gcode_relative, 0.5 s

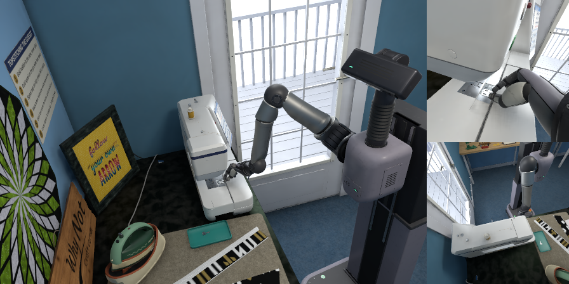R 442 -408 111, 64 -14 -75, -24 -97 -3, 0, tips 13 34 103, 13 49 104, 6 37 54, -8 36 48. Base. Camera 837 703 1127, -26 -78 -57, -92 37 -10

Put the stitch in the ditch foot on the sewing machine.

G91 G1 X1.9 Y-14.4 Z-4.1
M100 (ring) 0.0 -0.9 1.1
